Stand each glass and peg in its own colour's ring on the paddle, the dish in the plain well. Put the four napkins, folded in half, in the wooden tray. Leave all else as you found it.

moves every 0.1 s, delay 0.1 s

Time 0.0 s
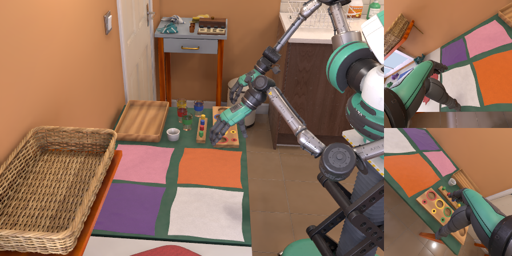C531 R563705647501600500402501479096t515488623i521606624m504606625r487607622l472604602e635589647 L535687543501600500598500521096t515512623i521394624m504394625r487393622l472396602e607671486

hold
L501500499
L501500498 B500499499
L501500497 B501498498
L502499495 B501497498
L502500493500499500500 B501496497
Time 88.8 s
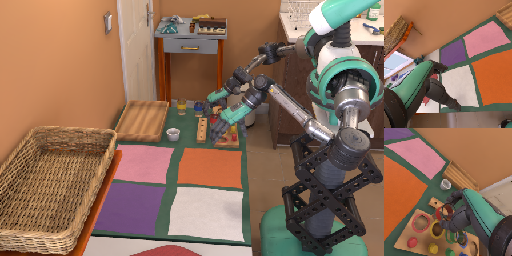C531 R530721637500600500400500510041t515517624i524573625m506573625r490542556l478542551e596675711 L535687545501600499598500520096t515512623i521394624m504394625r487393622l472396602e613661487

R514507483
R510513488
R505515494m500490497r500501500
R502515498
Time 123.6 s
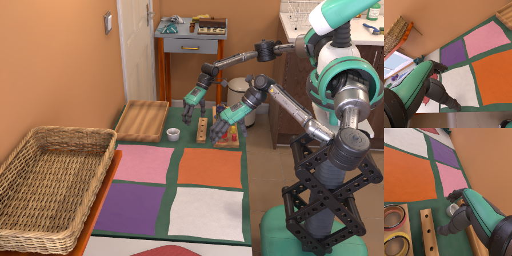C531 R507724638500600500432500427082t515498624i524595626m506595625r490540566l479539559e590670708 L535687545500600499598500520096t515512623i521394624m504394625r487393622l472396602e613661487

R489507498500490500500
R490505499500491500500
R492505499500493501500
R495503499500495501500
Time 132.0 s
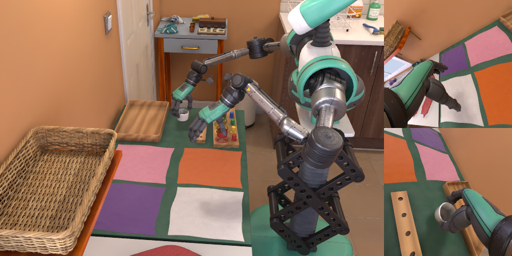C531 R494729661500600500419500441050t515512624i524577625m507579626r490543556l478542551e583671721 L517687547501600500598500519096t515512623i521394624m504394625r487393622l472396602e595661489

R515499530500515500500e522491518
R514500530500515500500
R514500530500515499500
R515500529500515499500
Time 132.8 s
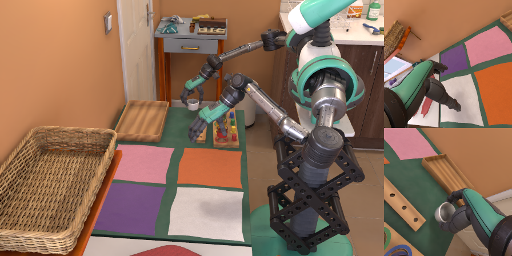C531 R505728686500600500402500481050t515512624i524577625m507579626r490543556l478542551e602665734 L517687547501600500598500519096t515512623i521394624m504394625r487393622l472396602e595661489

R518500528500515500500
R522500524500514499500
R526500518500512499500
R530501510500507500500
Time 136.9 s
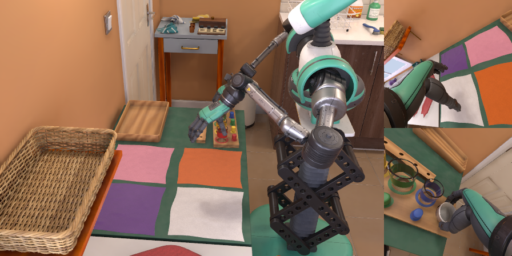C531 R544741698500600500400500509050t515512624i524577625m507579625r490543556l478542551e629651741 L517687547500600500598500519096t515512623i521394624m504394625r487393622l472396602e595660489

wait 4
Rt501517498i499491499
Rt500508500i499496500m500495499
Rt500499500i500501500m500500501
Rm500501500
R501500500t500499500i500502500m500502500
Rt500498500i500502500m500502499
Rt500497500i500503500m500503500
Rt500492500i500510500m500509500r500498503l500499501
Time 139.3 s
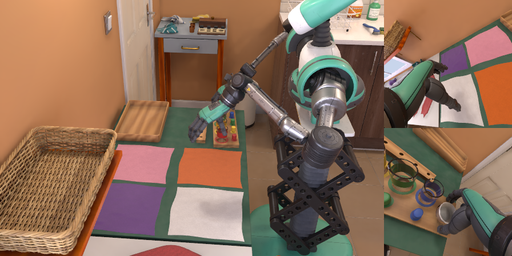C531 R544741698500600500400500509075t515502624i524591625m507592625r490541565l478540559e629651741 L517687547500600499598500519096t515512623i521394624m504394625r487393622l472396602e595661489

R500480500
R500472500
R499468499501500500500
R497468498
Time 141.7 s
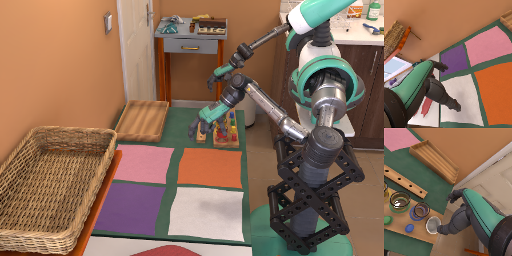C531 R538716695500600500400500509075t515502624i524591625m507592625r490541566l479539559e631646741 L517687547500600499598500519096t515512623i523394624m506394625r490460571l479461563e595660489

R500500497t500506500i500494500m500494500 L500501500t500494501i501509501m500506500l500500498
R500500493t500512500i500488500m500488500 L501503501500501500500t500489501i500514501m500512500
R499500489500499500500t500512500i500488500m500488500 L501505502500502500500t500489501i500512500m500512500r500500499
R498500485t500511500i500489500m500488500 L501506503500502500500t500488500i500510500m500512500
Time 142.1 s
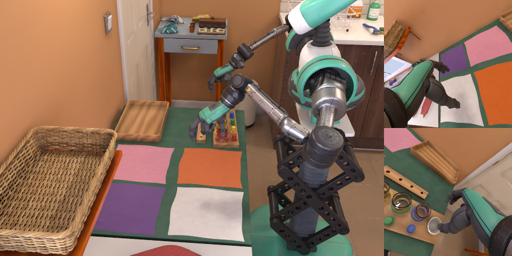C531 R538716694500600500400500509058t515510624i524582625m507583626r490541566l479539559e630647741 L518688547500600499598500519084t515504624i524406626m506402625r490459566l479461560e596660489

R497500480500499500500t500503500i500495500m500495500 L501508504500503500500t500487500i500511500m500512500
R497499477500498500500t500502500i500496500m500496500 L502510505500503500500t500487500i500512500m500512500
R497499473t500503500 L502512505500504500500t500487500i500511500m500512500
R496500469500498500500t500501500 L502514506500504500500t500490500i500505500m500510500
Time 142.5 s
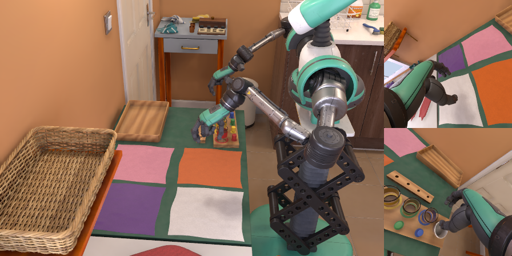C531 R537716685500600500400500507044t515516624i524575626m507575626r490541566l479539559e625651741 L518692549501600499599500515055t515489624i524420626m506417625r490460566l479461560e596660488

R495500465500498500500t500507499i499496499m500496499r500500499l500500499 L502515506500505500500t500497500i500504500m500505500
R495500463500498500500t500501500i500499500m500499500r500499500l500499500 L502516507501505500500t500498500m501503500
R495500462500498500500t500501500i500501500e467523488 L502517507500505500500t500498500i500503500m500502500
R495500461500498500500m500502500r500500501l500500501 L502517507500505500500t501488498i499507498m500506498r500500498l500499498
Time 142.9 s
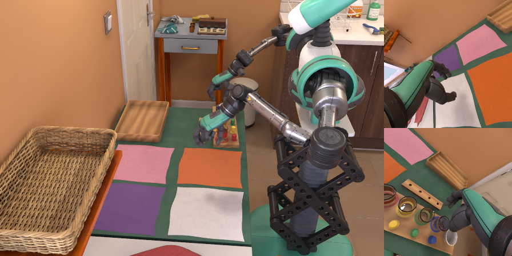C531 R535716670500600500400500504037t515520624i524572625m507573625r490540565l479539559e614661738 L519698552501600500600499508043t515483624i524425626m506425625r490460566l479461560e598660488

R495499461500498500500 L502517507500506500500t500498500i500502500m500501500r500500499l501500500
R495500461500498500500 L502517507500505500500i500498500m500499500r500501500
R495500462500497500500 L503517507500505500500r500500501l500500501
R495500461 L503516507501505501500
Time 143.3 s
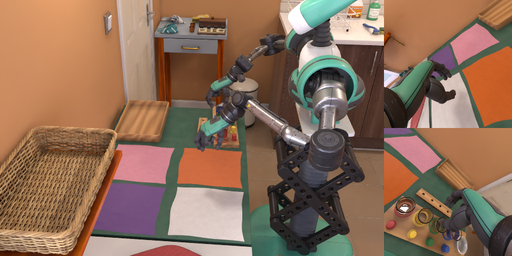C531 R533716654500600500400500501040t515520624i524574625m507574625r490540566l478539560e600671731 L520706555501600499600499500037t515479624i524427625m506426625r490460566l479461559e598663488

R495499461500498500500e468514474 L503517506501506501500t500501500
R495499461500498500500 L503517507500506500500
R495499462500497501500 L502517507500505500500
R495500462 L502516507500505500500
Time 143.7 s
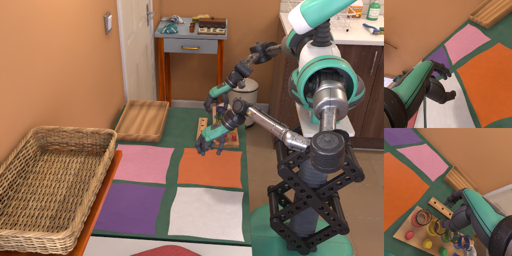C531 R531716638500600500400500498040t515520624i524574625m507574625r490540566l478539560e587677720 L521713558500600500600500491039t515480624i524426625m506426625r490460566l478461560e599664489

R495500462499498500500 L502517506500505500500
R495500461499498500500 L502517506500505500500
R495501462500498500500e479505468 L502518506500505500500
R495502462500497500500e481503468 L502518506500505500500
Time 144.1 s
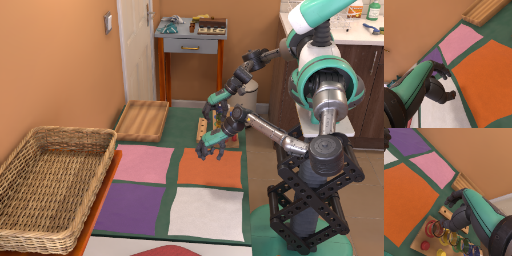C531 R529716622500600500400500495040t515519624i524574625m507574625r490540566l478539560e577682707 L522720560500600499599500484039t515480624i524426625m506426625r490460566l478461560e600668490

R496509467e487504472 L502517504500505500500
R497518473500498500500 L501516503501505501500
R498524483500498501500 L501515502501505501500
R499525492499498501500 L501514501500504500500
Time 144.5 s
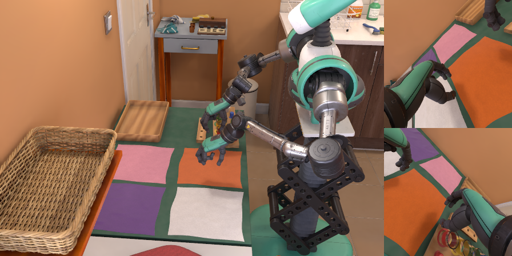C531 R527721609501600501400501492040t515519624i524574625m507574625r490540566l478539560e571684695 L522727562500600500597500477039t515480624i524426625m506426625r490460566l478461560e601671491

R500523499 L500511500500503500500
R500520501500499500500 L500509500500503500500
R500516500500499500500 L500507500
R500512500 L500506500500502500500
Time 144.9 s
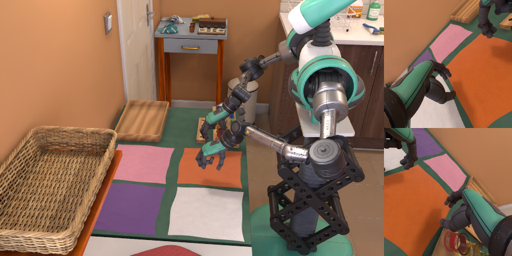C531 R527730608500600500401500490040t515519624i524574625m507574625r490540566l478539560e573688694 L522732562500600500596500472039t515480624i524426625m506426625r490460566l478461560e601672491

R501508500 L500504500
hold
hold
hold
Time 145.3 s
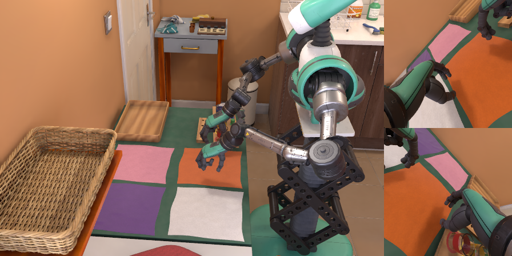C531 R527733608500600500401500490040t515519624i524574625m507574625r490540566l478539560e574689694 L522733562500600500596500471039t515480624i524426625m506426625r490460566l478461560e601673491

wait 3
R499503501 L500502501
R499506501500499500500 L499506501
R499511501 L498510502
R499513501e501501501 L498513503
R499515501 L498514503
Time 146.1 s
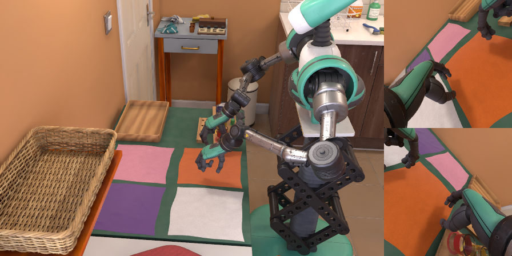C531 R527736608500600500401500489040t515519624i524574625m507574625r490540566l478539560e575689694 L522736562500600500596500471039t515480624i524426625m506426625r490460566l478461560e601675492

R499514501 L499514502
R500515501 L499514501
R500514501 L500514501
R500512501 L500512500
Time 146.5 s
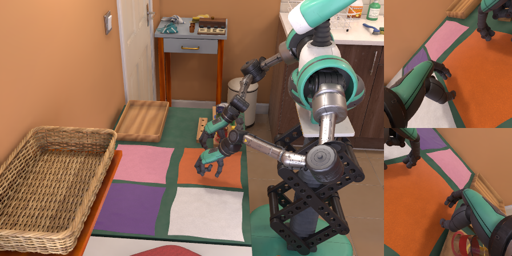C531 R526742608500600500401500489040t515519624i524574625m507574625r490540566l478539560e576691694 L521742563500600500596500471039t515480624i524426625m506426625r490460566l478461560e602679494

R500509500 L500508500
L500504500
hold
hold
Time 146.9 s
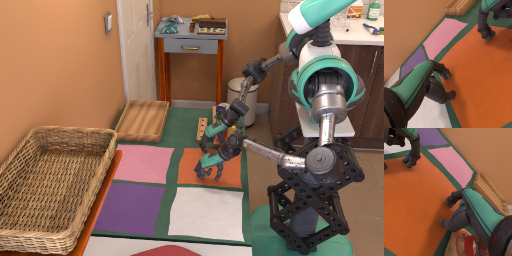C531 R526746608500600500401500489040t515519624i524574625m507574625r490540566l478539560e577692694 L521746563500600500596500471039t515480624i524426625m506426625r490460566l478461560e602681495

hold
R500500500 L500500500
R500502500 L500501500
R500503500 L500503500
R500503500 L500503500
R500502500 L500503500
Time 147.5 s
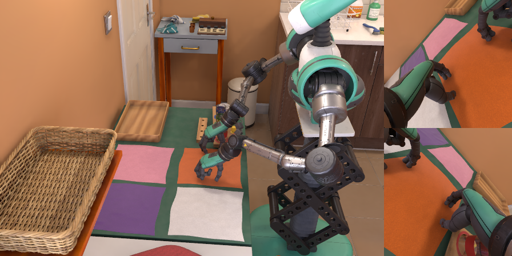C531 R526747608500600500401500489040t515519624i524574625m507574625r490540566l478539560e577692694 L521746563500600500596500471039t515480624i524426625m506426625r490460566l478461560e602682495

R500503500 L500503500
R500503500 L500503500
R500504500
hold
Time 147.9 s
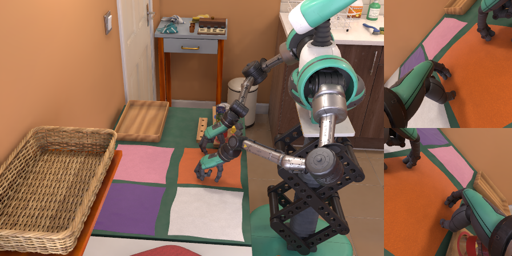C531 R526747608500600500401500489040t515519624i524574625m507574625r490540566l478539560e577692693 L521747563500600500596500471039t515480624i524426625m506426625r490460566l478461560e602682495

R500503501
hold
hold
Lt501501500
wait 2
Lt501501501
R500503500500500499500 L500503500500500499500
R500503500500500498500 L500503500499500498500
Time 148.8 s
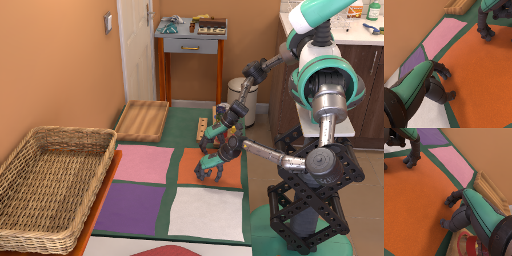C531 R526747608500600500401500489040t515519624i524574625m507575625r490540566l478539560e577692693 L521747564500600500596500471040t515481624i523426625m506426625r490460566l478461560e602682495

Rt500499501 L500504500499500498500
R500503501501500498500 L501504500500500498500
R500503501501500497500 L501503499500500498500
Rm500500501 L501503499499500498500m500499501
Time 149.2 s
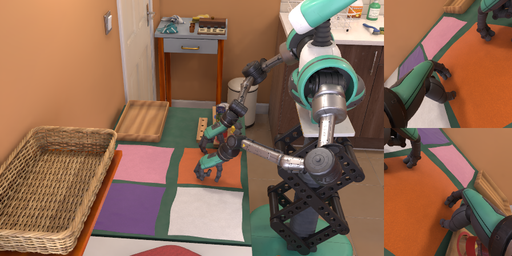C531 R526747608502600500401502488040t515519625i524574625m507574625r490540566l478539560e577692693 L521747564502600500596498471040t515481625i523426625m506426625r490460566l478461560e601683496

Rt500500499 Li501500501
L501504500t500499500
hold
Rm499500501
Ri500501501 L501504500m501499500
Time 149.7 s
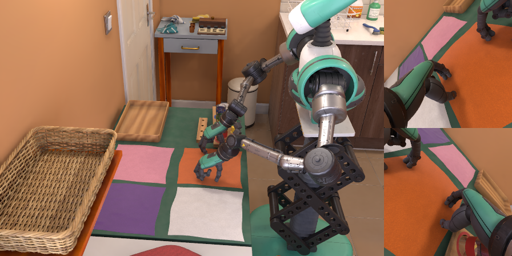C531 R526747608503600500401503488040t515519624i524574625m506574625r490540566l478539560e576692693 L521747564502600499596497471039t516481625i524426626m506426625r490460566l478461560e601683496

Li501499500
L501503500
hold
L501503500
Lm499500500
Rm500501500
hold
Rt500504501i500494500m500495500 L501503500500500499500t499494499i500505500m500505500
R501504501
R501503501500500500500t500505500i500493499m500495499 Lt500494500i500505500m500505500
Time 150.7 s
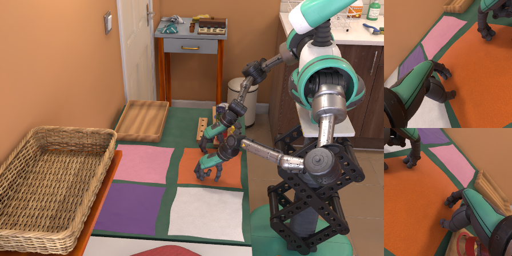C531 R526747608503600500401503488037t515520625i524573626m506573626r490540566l478539560e577692693 L521747563502600499596497471036t515478625i524427626m506427625r490460566l478461560e601683496

Rt500506499i500492499m500494499 Lt500496500i500506500m500505500
Rt500506500i500497500m500495500 Lt500497500m500505500
Rt500504500i500498499m500496500 Lt500496500i500501500m500505500
R502503500t500504500m500496500 L502504500500500499500t500496500m500505500
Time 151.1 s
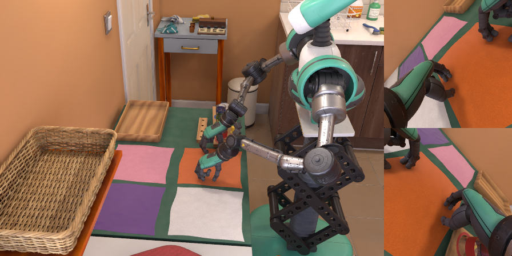C531 R526747608502600500401502488026t515527624i524571626m506566625r490540566l478539560e577692693 L521747564502600499596498471026t515473624i524428626m506434625r490460566l478461560e601683496

Rt500505500m500495500 Lt500496500m500505500
Ri499499500 Lt500496500m500505500
Rt500504500i499500500m500495500 Lt500496500m500505500
Rt500505500m500495500 Lt500496500m500505500
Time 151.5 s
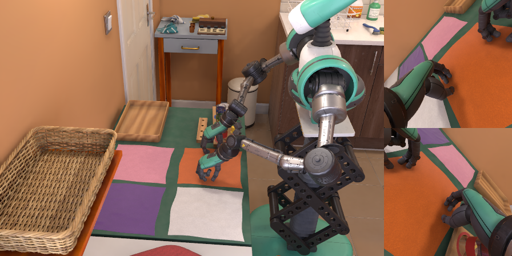C531 R526747608502600500401502489020t515531625i524572625m506562625r490540566l478539560e577692693 L521747564502600500596498471019t515468624i524428626m506440625r490460566l478461560e601683496

R501504500t500505500m500495500 Lt500496500m500505500
Rt500505500m500497500 Lt500496500m500505500
R502503501t500505500m500500499 Lt500496500m500505500
Rt500506499 L502503500t500496500m500505500
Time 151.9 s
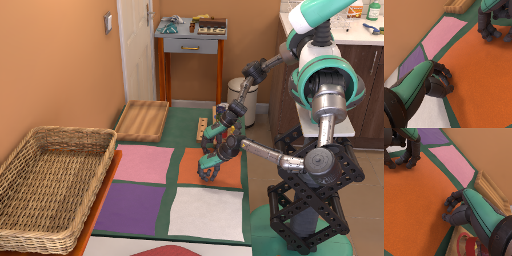C531 R526747608502600500401502488015t515536625i523571625m506559626r490540566l478539560e577692693 L521747564502600500596498471011t515463624i524428626m506446626r490460566l478461560e601683496

Rt500506499 Lt500496500m500506500
Rt500506499m500501500 Lt499496500m500505500
R500504500 Lt499495500
Rt500504500i501500500 Lt499494500
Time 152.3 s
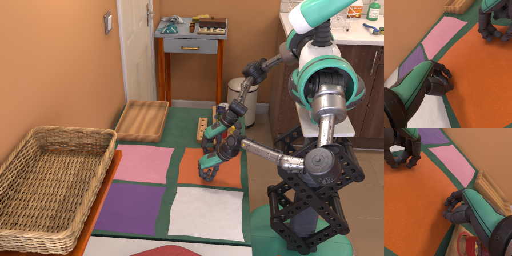C531 R526747608502600500401502488009t515542624i523572625m506560625r490540566l478539560e577692693 L521747564502600500596498471005t515460625i524428626m506451626r490460566l478461560e601683496

Rt500504500i500501500 Lt500494499
R501503501 L502504500t500494498i500503499m500504498
Lt501483494i499511498m499509495r500500498l501500498
Rt500505497i500497499m500498499r500500499 Lt502471487i498516496m498515491r500500497l501500497
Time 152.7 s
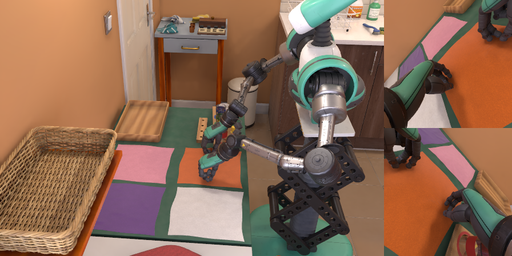C531 R526747608502600500401502488007t515545625i523573625m506560625r490540566l478539560e577692693 L521747563502600499596498471002t516458625i524430625m507451626r490460566l478461560e601683496

Rt502518491i499490498m500492496r500500497l501500498 L502504500t503463481i498518495m497519488
Rt504529483i499484496m499486493 Lt502470483r500500497l501500497
Rt504526485i498484497m499487494r500500497l501500497 Lt502475485i498511496m499509494r500500497
Rt501517489i499489497r500500497l501500497 Lm499507496r500500497l500500498
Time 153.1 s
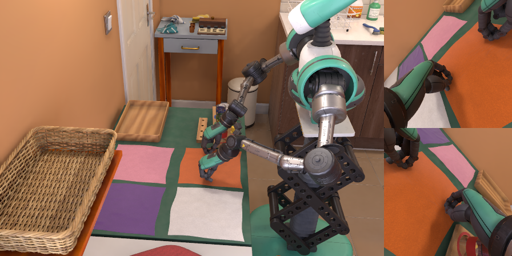C531 R526747608502600500401502488000t518560617i523567624m506553621r490540564l479539558e577692693 L521747563503600499596497471000t517445621i524438624m505462620r490460562l479461556e601683496

Rt497485508i501505502m501504505r500500503l500500502 Lm499506496r500500497l500500498
Rm501505506 Lr500500497l500500498
Rt497487507m501503505 Ll500499498
Ri500504501m501499502 Li499512496r499499498l500499498
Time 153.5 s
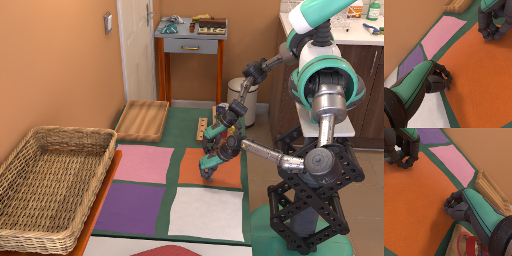C531 R526747608502600500401502488000t518552622i523568625m506551624r490540566l479539559e577692693 L521747564503600499596497471000t517444621i523437624m505462620r491460559l479460553e601683496

Rm500497501
Rt497498500i500501500 Lr500499499l500499499
Rt499512495i500494499m499496497r500500498l500500499 Lr500499499l500499499
Rt501525488i499488497m499490493r500500497l500500497 Lr500499499
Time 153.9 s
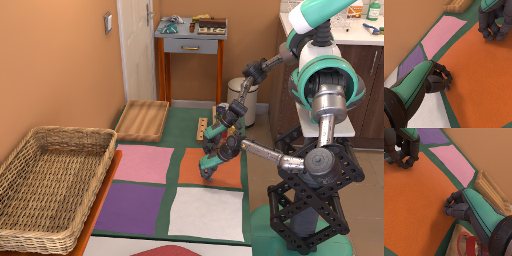C531 R526747608502600500401502488000t518550624i523568625m506548625r490540566l479539559e577692693 L521747563503600499596497471000t517444621i524438624m505462620r490459557l478459552e601683496

Rt502530483i499485496m499487491l501500497 Lr500499499l500499499
Rr500500497 Lr500499499
Rm500494496r500500497l501501498 Lr500498499
Rt502519488l500500498
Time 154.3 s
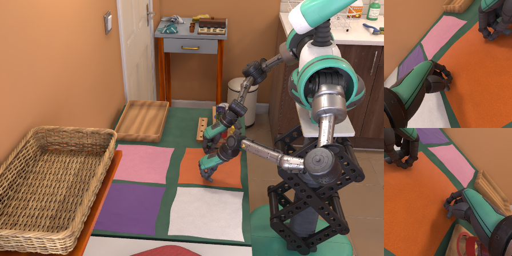C531 R526747609502600500401502489000t517562619i524567625m505539618r490540562l479539556e577692693 L521747563503600499596497471000t517444621i524438624m505462620r490458556l478458551e601683496

Rr500500497l500500498
R501501499r500500497l500500498 L501500500
R501500499l500501498 L501499500
Rr500501497l500501498
Rl500501498
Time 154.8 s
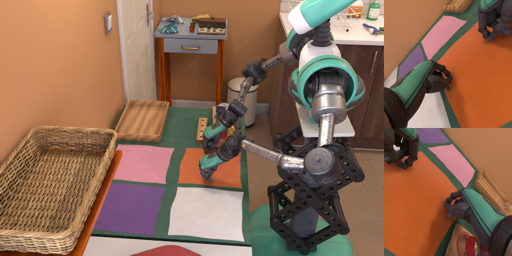C531 R526747609502600500401502489000t517564618i524567625m505539618r490540559l479540553e577692693 L521747563503600499596497471000t517444621i524437624m505462620r490457556l478458551e601683496

R500499500500500500500t502512492i497487496m500499500r500501499l500500499 Lt502481489i498510497m499503498r499501501l500500501
R501498500t500491502i498496499m501514505r500499502l500500502 L500498500500500501500t500502499i499501499m501487503r499500503
R501497500500500501500t499468507i499507501m501530507r500499506l500499503 L500497500t498529504i500490501m502470506r500504506l501501504
R501496500t499454507i500512501m501535507r500499505l500499506 L501496500500500502500t497538504i500486501m501464505r500502508l501504506
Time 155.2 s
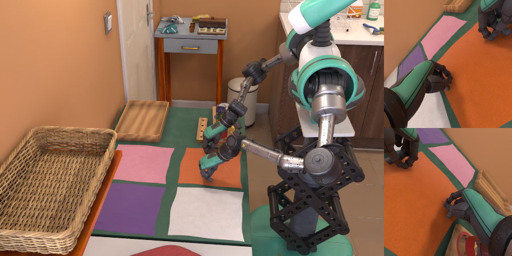C531 R526747608502600500401502489000t516563618i524566625m505540619r490541557l478541552e577692693 L521747563503600499596497471000t518444621i524436624m505460621r490457557l478458551e601682496

R501497500500501501500t498460505m501527504 L501497500i500487501m501474503l501503507
Rt499476500m500515500r500500502l501499504 Lt499520500m500485500r500500504
Rt499491499m500507500r500500502l500500502 Lr500500502
hold
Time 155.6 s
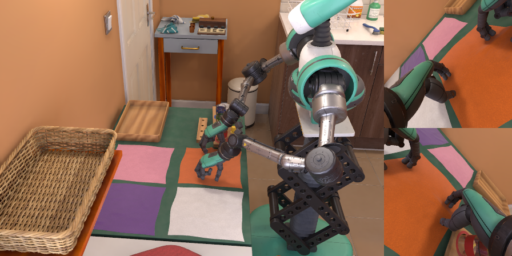C531 R527746608501600500401501489042t516519625i524578626m506575625r491540563l478539558e577692693 L522746563501600499596499471042t515481625i524422625m507426625r490459565l479461559e602682495

Rr500500502l500500501
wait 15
R500500500 L500500500
R500502500 L500502500
R500503500 L500503500
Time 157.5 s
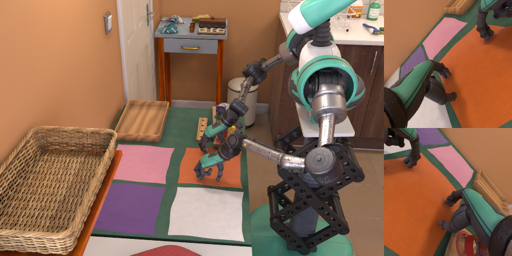C531 R526746608501600500401501489048t515515624i524578626m506579625r491540565l478539560e577692693 L521746563501600499596499471047t515485624i523422625m507422625r490460566l479461559e602682495

R500504500 L501504500
R500504500 L500504500
R501504500 L500504500
R501505500 L500505500
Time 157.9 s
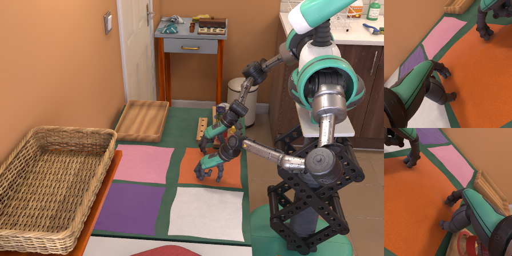C531 R526747608501600500401501490048t515515624i524578626m506578625r491540565l478539560e577693693 L521747563501600499596499471047t515485624i523422625m507422625r490460566l479461559e602682496

hold
L500504500
Li501499501m499499501
hold
R501504500
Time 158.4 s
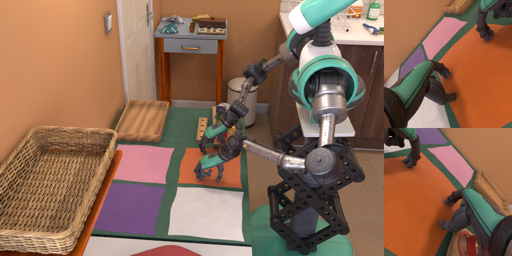C531 R526747608500600500401500490048t515515624i524578625m506578625r491540565l478539560e577693693 L521747564500600499596499471047t515485624i523423625m506423625r490460566l479461559e602683496

Rm501500501 Lt500499500m500498500
Li501498500
Rt501499501 L501504500i501497500
hold
Ri500501500 Lt500499500
L500503500
R501504500t500499500
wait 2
Rt500505500i500495500m500495500 Lt500495500i500504500m500504500
Rt500511500i500489500m500489500 L500504500t500489500i500510500m500510500
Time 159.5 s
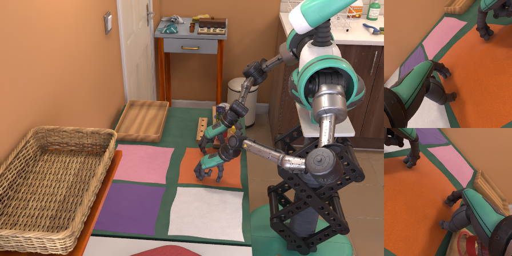C531 R526747608500600500401500490048t515515625i524579626m506578625r491540565l478539560e577693693 L521747563500600499596499471048t515485624i524422625m506421625r490460566l479461559e602682496

Rt500512498i499495499m500494499l500500499 L500504500501500500500t500494500i500503500m500502500
Rt502526493i499490497m499486496r500501498l501500497 Lt501480496i499510498m500508498r500500498l500499498
Rt504537486i498484495m499480493r500500497 Lt503466490i498516496m500513495r500500497l501500497
Rm499484495l501501497 Lt504463488i498517496m500516495l501500497
